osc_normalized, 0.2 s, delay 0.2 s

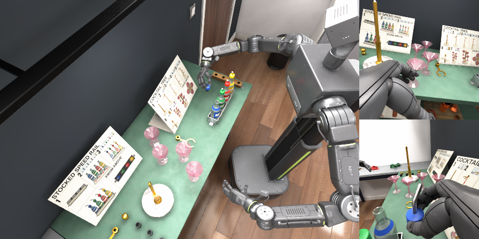R 489 -241 221, -35 67 -66, 80 57 16, 24, tips 12 19 104, 20 54 105, 5 57 106, -9 35 48, -18 35 43. L 405 351 201, -15 -76 -64, -98 19 0, 81, tips 13 11 103, 17 -89 104, 3 -90 105, -10 -90 102, -24 -88 86. Base. Camera 642 634 1205, 2 -54 -84, -100 1 -3

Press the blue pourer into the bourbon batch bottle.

[-0.116, 0.171, 0.014, -0.002, -0.026, 0.279, 0.78, 0.000, 0.000, 0.000, 0.000, 0.000, 0.000, 0.000, 0.000, 0.000, 0.000, 0.000, 0.000, 0.000, 0.000, 0.000, 0.000, 0.002, -0.001, 0.000, 0.000, 0.000, -1.00, 0.000, 0.000, 0.000, 0.000, 0.000, 0.000, 0.000, 0.000, 0.000, 0.000, 0.000, 0.000, 0.000, 0.000, 0.000, 0.000, 0.000, 0.000]
